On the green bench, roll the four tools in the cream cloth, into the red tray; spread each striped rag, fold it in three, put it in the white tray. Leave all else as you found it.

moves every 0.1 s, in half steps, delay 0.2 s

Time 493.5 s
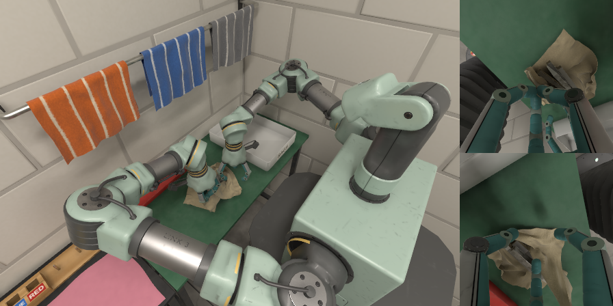C545 R501686405500600500495500400064t500460647i535520647m465520647e554605446 L478674373508599511421500562000t500509643i505497642m495496642e441595307

R502498496500494500500t500496500i503502500m497502500
R500498494500488500500 L502498496
R502498490500478500500 L500500496
R503498488500470500500 L500500494501500498500
R504498486500464500500 L499500493
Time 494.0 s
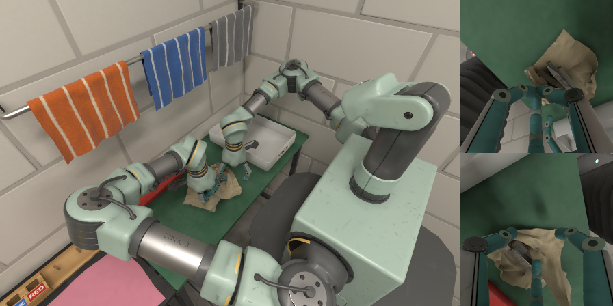C545 R501686404500600499499499400070t500457647i537521647m463521647e554605445 L478674373508599511421500562000t500509643i505497642m495496642e441595306

R502498486500460500500 L500500494503500499500
R502498486500458500500 L500500494503500499500
R502498486502456501500 L500500494503500499500
R502500486502456501500 L499500493
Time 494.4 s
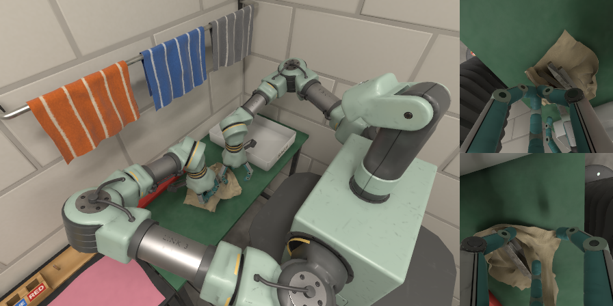C545 R501686402500600500523499403071t500456647i537522647m463522647e552604445 L477674372509599512421500562000t500509643i505497642m495496642e441596305

R502500486500456500500 L499500493503500499500
R501500487500458500500 L499500493
R501500487500458500500 L500500494
R501500487502458501500 L500500494501500498500
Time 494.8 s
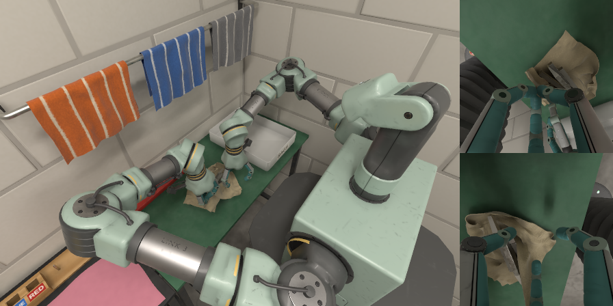C545 R501686400500600500545500411071t500456647i537522647m463522647e550603443 L477675371510599513421500562000t500509643i505497642m495496642e440597303

R502500486501456503500 L500502494
R501502487503456503500e490490493 L500502494503500499500
R501504487504458506500e492490494 L500500494503500499500
R503508488504458506500e492492494 L501500492503500499500
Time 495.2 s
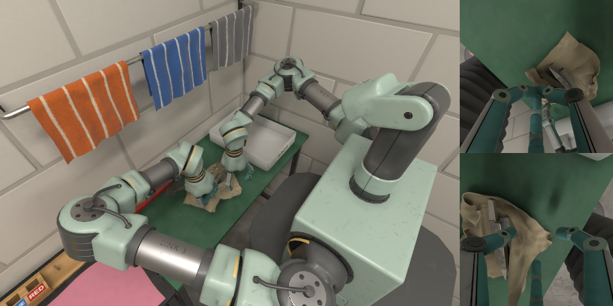C545 R501687398500600501566501425071t500456647i537522647m463522647e549601442 L477675370511598514421500562000t500509643i505497642m495496642e439597302

R501510487505458509500 L499500491
R501512487505458509500 L499500493501500498500
R501512487505458509500 L499500493501500498500
R503512488504462506500 L500500494503500499500
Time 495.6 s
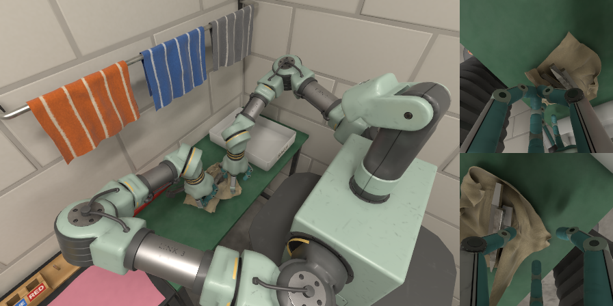C545 R501688396495600503583505444071t500456647i537522647m463522647e547600441 L476676369511598515421500562000t500509643i505497642m495496642e439598300

R502512490504464506500 L500500494503500499500
R501510492504472506500
R500508494502478505500
hold
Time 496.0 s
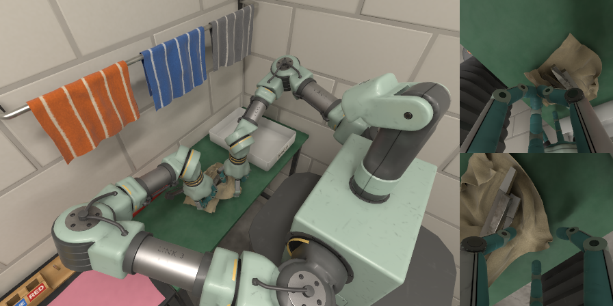C545 R500691395490599504594511467071t500456647i537522647m463522647e546601441 L476676368512598516421500562000t500509643i505497642m495496642e438599299

hold
hold
hold
R503500499
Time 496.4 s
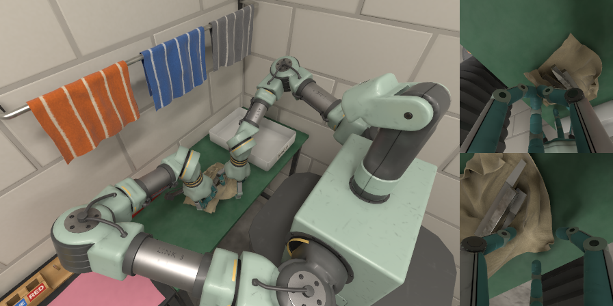C545 R500692394489599503595512472071t500456647i537522647m463522647e546601441 L476676368513598516421500562000t500509643i505497642m495496642e438599299

R503504499
R503506499
R503506497
R503506497
R503506497502498501500
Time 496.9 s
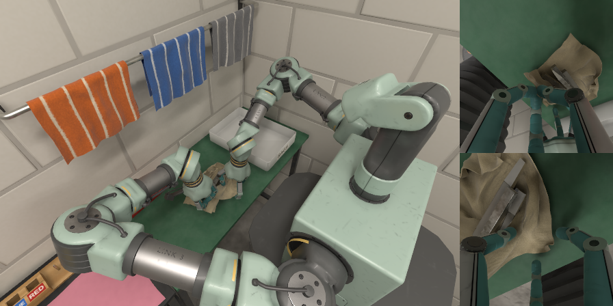C545 R500693394489599503595512472071t500456647i537522647m463522647e546602441 L476676368513598516421500562000t500509643i505497642m495496642e438599299

R503506499
R503506497
R503506497
R503508497
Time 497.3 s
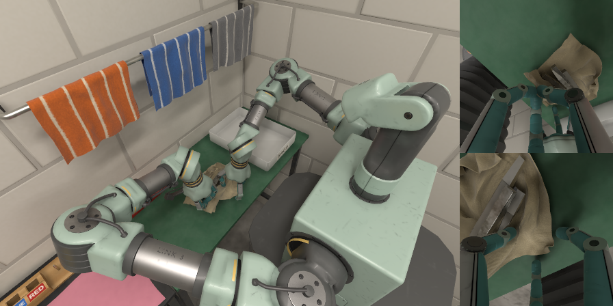C545 R501694394488599504595512473071t500456647i537522647m463522647e546603441 L476676368512598516421500562000t500509643i505497642m495496642e438599299

R503506499
R503506499
R503506499
R503498499i501500500m499500500
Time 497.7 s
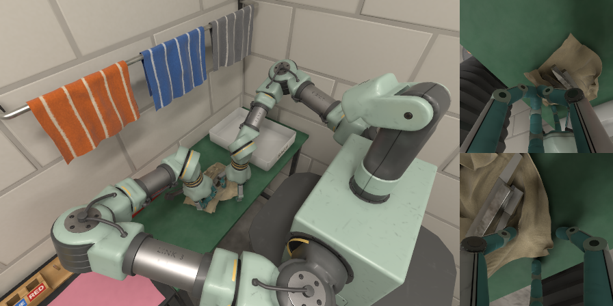C545 R501696394488599504595512473071t500456647i538521647m463521646e545604441 L476676368512598516421500562000t500509643i505497642m495496642e438599299

hold
Ri501501500m499501500
R500498500m499501500
hold
Rm499501500
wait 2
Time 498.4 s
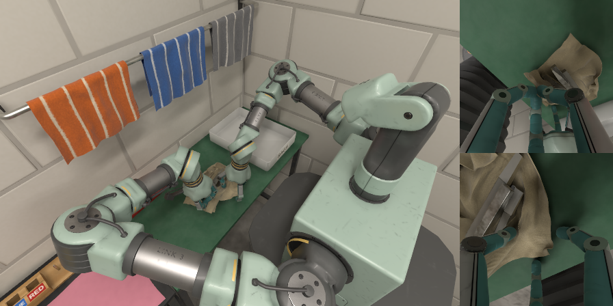C545 R501696394488599504595512473072t500456647i538522647m462522646e545604441 L476676368512598516421500562000t500509643i505497642m495496642e438599299

R501500498t500502500i499499500m501500500
Rt500504499i496497499m504498499
Rt500508498i490494498m509494498
Rt500513497i483490496m517490496
R503500499t500517496i480489494m520488494
R503502499t500498502i504502502m497502502
R503502499t500491503i510506503
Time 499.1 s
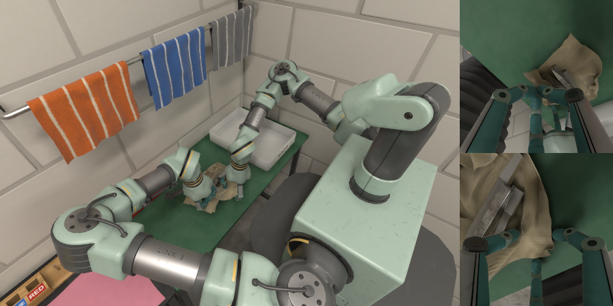C545 R501696394488599504595512473048t500466645i527515644m473516644e545604441 L476676368513598516421500562000t500509643i505497642m495496642e438599299

Rt500487503
Rm493504502
Rt500499500i505503501m494504501
Rt500502500i503502501m495503501
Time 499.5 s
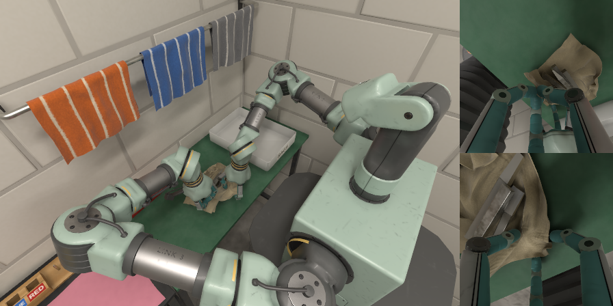C545 R501696394488599504595512473056t500460647i531517646m471517645e545604441 L476676368512598516421500562000t500509643i505497642m495496642e438599299

Rt500504499i498499500m502499500
Rt500508498i491495498m510494498
Rt500512497i484491496m516491496
Rt500511498i485492496m515491496
R501500498t500509498i490494497m510494497
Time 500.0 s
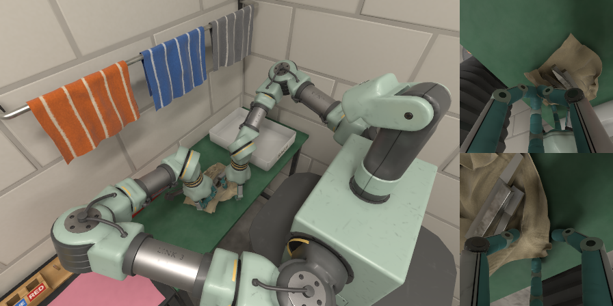C545 R501696394488599504595512473043t500467645i525514644m477513644e545605441 L476676368513598516421500562000t500509643i505497642m495496642e438599299

Rt500504500i497498500m503498500
R501500498t500501501i501501502m499501502
R503502499t500499502i503502503m497502503
Ri503502503m497502503
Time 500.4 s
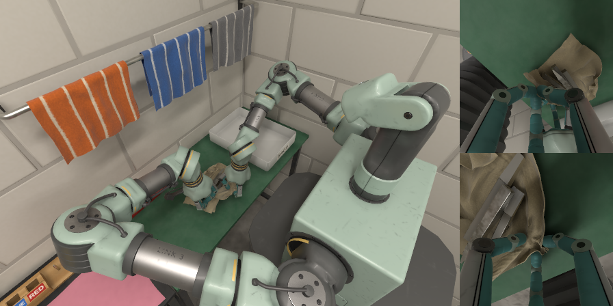C545 R501697394488599504595512473025t500474644i516509642m485508642e545605441 L476676368513598516421500562000t500509643i505497642m495496642e438599299

R503502499
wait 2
Rt500499501i504502502m496502502
Rt500497500i508504502m492505502
Rt500495501i511506503m488507503
Rt500495500i512507502m487507502
R503502499t500496501i512507503m487508503
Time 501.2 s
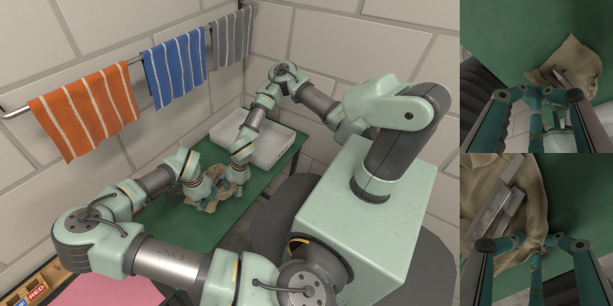C545 R500697394488599504595512473033t500470646i519511644m482511644e545605441 L476676368512598516421500562000t500509643i505497642m495496642e438599299

Rt500498500i511507502m487507502
Ri511507503m488507503
R504502500t500502500i507505503m492505503
Rt500504499i498499501m501500501
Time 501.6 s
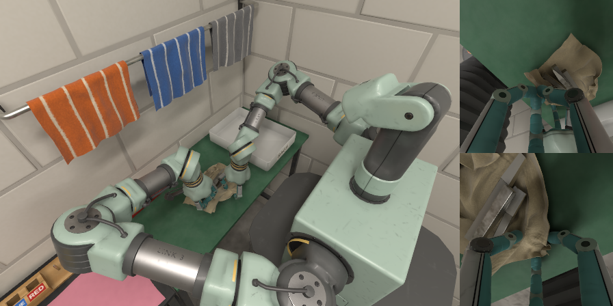C545 R500696394488599504595512473047t500467647i527515645m473515645e545605441 L476676368512598516421500562000t500509643i505497642m495496642e438599299

Rt500509498i491495498m509495498
Rt500512496i485492495m516492495
R503502499
Rt500506499i492496498m508496498
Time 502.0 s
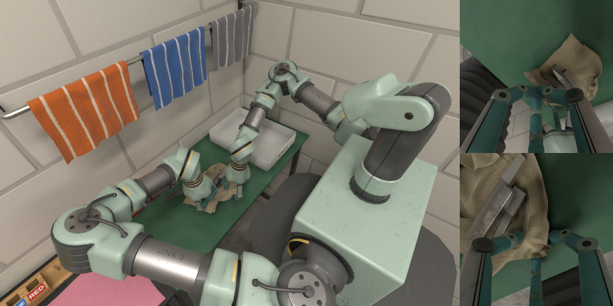C545 R501696394489599504595512473039t500472645i524513645m476513645e545605441 L476676368512598516421500562000t500509643i505497642m495496642e438599299

Rt500501501i499500501m501499501
R503498499t500499502i503502503m497502503
R503502499m496502503
Rt500499501
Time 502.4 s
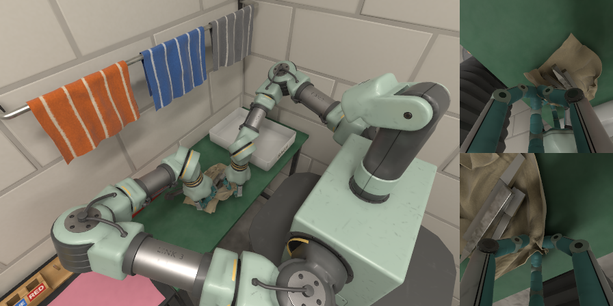C545 R501697394488599504595512473023t500478645i516509644m484509644e545605441 L476676368512598516421500562000t500509643i505497642m495496642e438599299

R500504500i502501502
Rt500499501i503501502m497502502
R500502500
Rt500499501i504502502m496502502
Rt500497500i506503502m494503502
R503502499t500496500i508504502m492504502
R503502499t500496500i509504502m491504502
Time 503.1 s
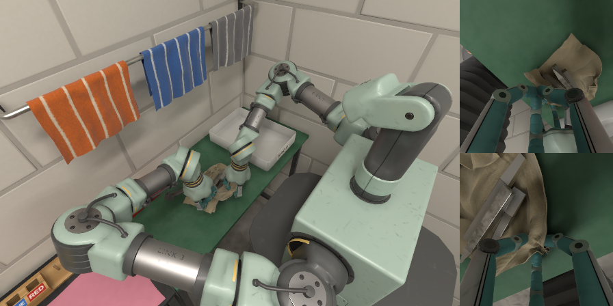C545 R500697394488599504595512473024t500477646i516510644m484510644e545605441 L476676368512598516421500562000t500509643i505497642m495496642e438599299

Rt500496501i509504503m491505503
Rt500500501i506503503m493503503
Rt500503499i500500501m500500501
R504502500t500507498i495497499m505497499
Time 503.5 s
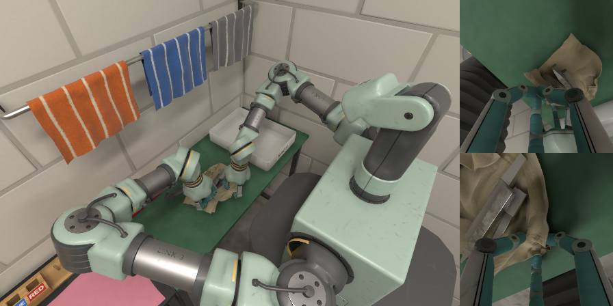C545 R500697394488599504595512473034t500472647i520512645m480512645e545605441 L476676368513598516421500562000t500509643i505497642m495496642e438599299

Rt500508497i493496498m507496498
Rt500505498i494497498
Rt500506498i493496497m507496497
Rt500503499i497498499m503498499
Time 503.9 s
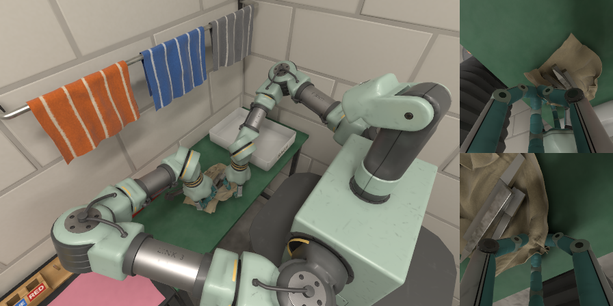C545 R501697394488599504595512473020t500479644i514508643m486508643e545605441 L476676368513598516421500562000t500509643i505497642m495496642e438599299

Rt500500501i500500501m500500501
R501500498i503502502m497502502
R501502498t500498502i503503503m497502503
R501504498i503502502m497502502
Rt500499501i503502502
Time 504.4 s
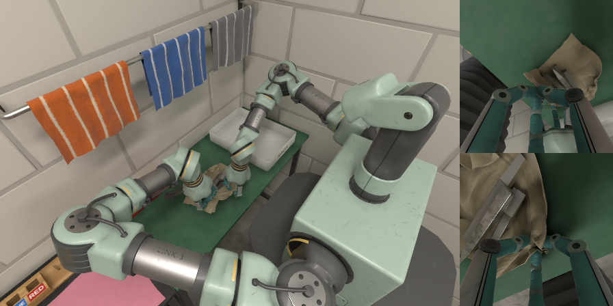C545 R500697394488599504595513473018t500480645i513508644m487508644e545605441 L476676368512598516421500562000t500509643i505497642m495496642e438599299

R503504499
R503502499m496502502
Rt500499501i505503503m495503503
Rm494503503
Ri506504503m493504503
Ri507504504m492504504
Rt500500501i507505504m492504504
Ri508505504m492505504
Ri508505504m491505504
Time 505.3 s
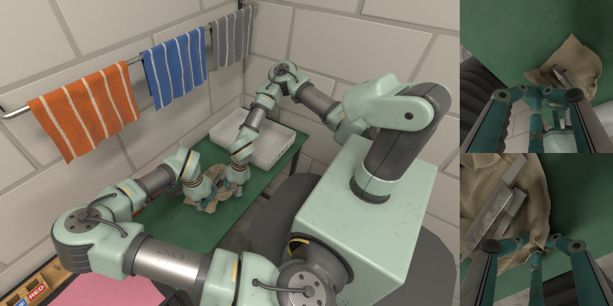C545 R500697394488599504595513473021t500479647i515508645m485509645e545605441 L476676368512598516421500562000t500509643i505497642m495496642e438599299

Ri509505503
R503498499t500503500i505503503m494503503
R503500499t500505498i498499500m501499500
R503504499t500509496i490495496m509495496
Rt500515493i481489490m518490490
R503504499t500516492i479488487m521488487
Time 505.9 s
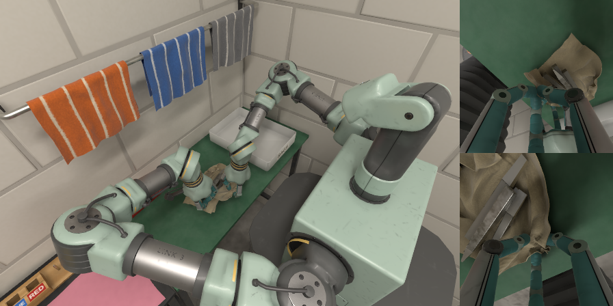C545 R500696394488599504595512473022t500482646i517509646m483509646e545605441 L476676368513598516421500562000t500509643i505497642m495496642e438599299

Ri486492491m514492491
Rt500508497i489495494m511495494
Rt500507497i490495495
Rt500512494i484492490m516492490
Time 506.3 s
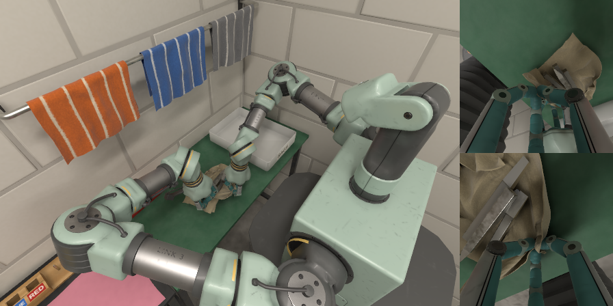C545 R500697394488599504595512473003t500490643i508504642m491504642e545605441 L476676368512598516421500562000t500509643i505497642m495496642e438599299

Rt500513493i483491489m518491489
Rt500522486i473486478m527486478
Rt500524484i471484474m530484474
Rt500524483i470484473m530484473
Rt500524483
hold
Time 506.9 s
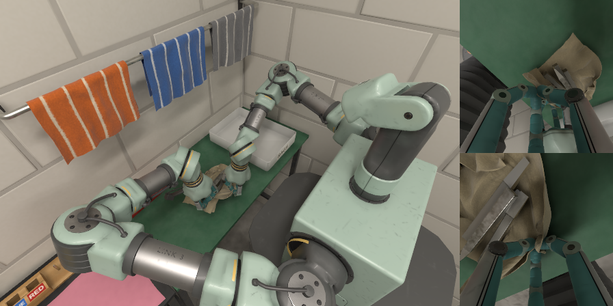C545 R500697394488599504595512473002t500491643i508504643m492504643e545605441 L476676368512598516421500562000t500509643i505497642m495496642e438599299

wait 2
R502496501498502499500 L502496501
R504492502 L503494503
R505484504498504499500 L506490507499500502500
R504478506499504497500 L507488509497500503500
R505474509499506497500 L506486511
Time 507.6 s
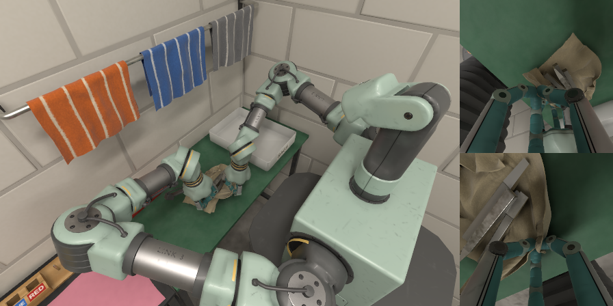C545 R501696394489599503595512472002t500491643i508504643m492504643e546605441 L476676369513598516421500562000t500509643i505497642m495496642e439599299

R504474510499508497500 L505486513497500503500
R503474512499508497500 L503486512497500503500
R503474512497508497500 L503486512498500506500
R503474514499508497500 L504488510498500506500
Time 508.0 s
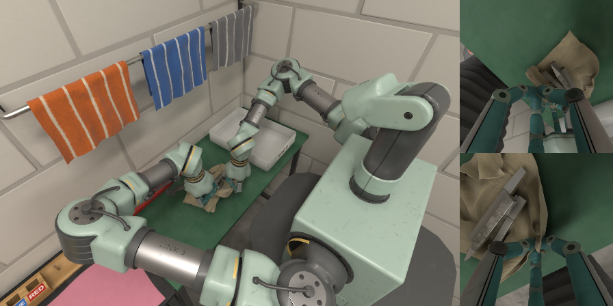C545 R501693396490599503594510468002t500491643i508504643m492504643e548602442 L477674371511598514421500562000t500509643i505497642m495496642e440597303

R503474514500508500500 L504488510498500506500
R502476516502508501500 L505488509498500506500
R501478518502510501500 L503488508497500507500
R500480520502510501500 L501488507499500508500
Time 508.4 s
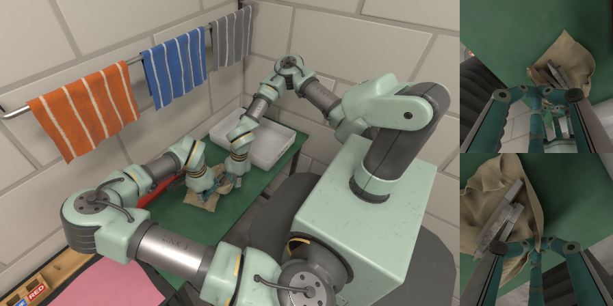C545 R502689398491600503593509464002t500491643i508504643m492504643e551599443 L477672373508599513421499562000t500509643i505497642m495496642e441594306

R498480521502510501500 L501488509499500508500
R497480523502510501500 L501488509500500506500
R497480523502510501500 L501488507498500506500
R497480523501510498500 L501488507498498506500
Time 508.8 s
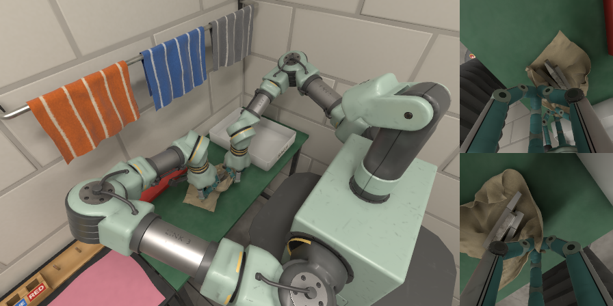C545 R501685402491600504590510458002t500491643i508504643m492504643e553597444 L477671375504599511421496562000t500509643i505497642m495496642e443592309

R496480520503510499500 L501488507497498507500
R496480520502510501500 L500488506499500508500
R495480517502510501500 L498488506499500508500
R496480516501510503500 L498486506501500507500
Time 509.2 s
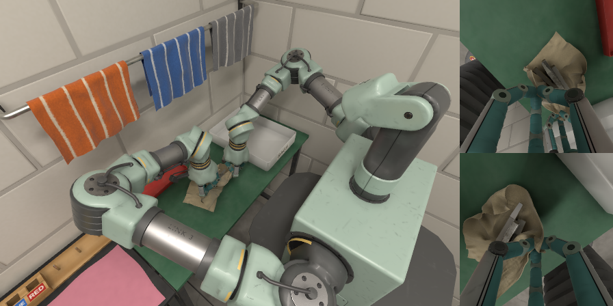C545 R500682406492600505588510453002t500491643i508504643m492504643e555595445 L477669376500600510421494561000t500509643i505497642m495496642e445589312

R494478515501510503500 L498486506501500507500
R493478512503508503500 L498486506501500507500
R493478512503508503500 L498486504501500507500
R493478512503508503500 L498486506501500507500
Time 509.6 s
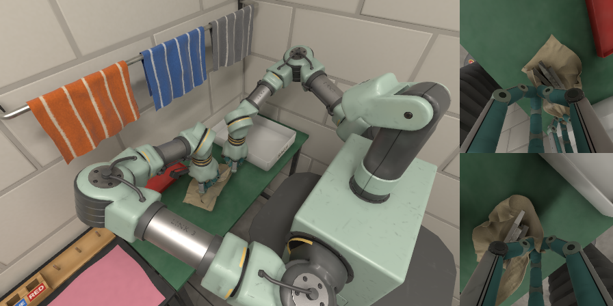C545 R499679409491599506585511448002t500491643i508504643m492504643e557594445 L476667378496599510422490561000t500509643i505497642m495496642e446587314

R493478512502510505500 L496486505501500507500
R493476510502510505500 L496486505501500507500
R492476510502510505500 L496486505501500507500
R492478510502508505500 L496486505500500506500
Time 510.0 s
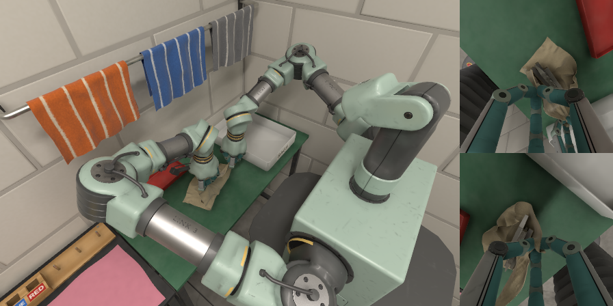C545 R498676412489599508582514444002t500491643i508504643m492504643e558592445 L475665379491599511422487561000t500509643i505497642m495496642e447585315

R492480508503508503500 L497488503500500506500
R495484507501506503500 L497490501
R497486503 L497492501500498504500
R497490501
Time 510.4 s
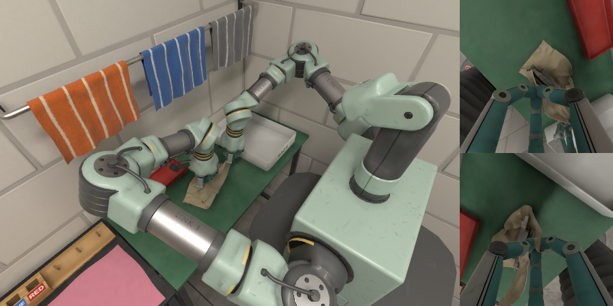C545 R496673414487599510578517440002t500491643i508504643m492504643e559590445 L474664380488599511423484561000t500509643i505497642m495496642e449583316

R498494499502502501500
hold
hold
R502496496500500500500
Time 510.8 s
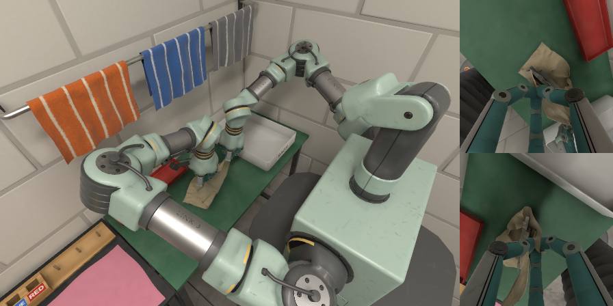C545 R495672415486599510577517439002t500491643i508504643m492504643e559590445 L474663380486599510422483561000t500509643i505497642m495496642e449582316

hold
R501494498 L502494496
R500492500 L501492498502500501500
R500490500501500503500 L501490498
R500486500503500503500 L500488500503500503500
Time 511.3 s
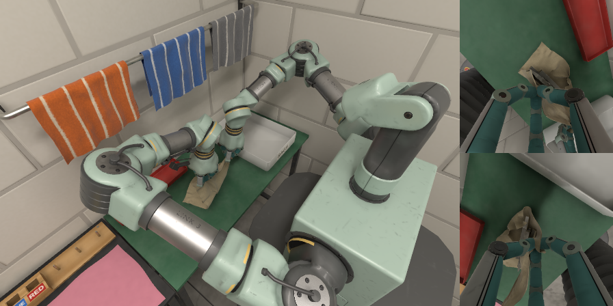C545 R495671415486599510577517439002t500491643i508504643m492504643e559590445 L474663380486598511422483561000t500509643i505497642m495496642e449582316

R497484501503500503500 L498486499503502503500
R497480501503500503500 L498486499503502503500
R497480503503500503500e500486496 L498484499503500503500
R497480501505500504500 L498484499503500503500
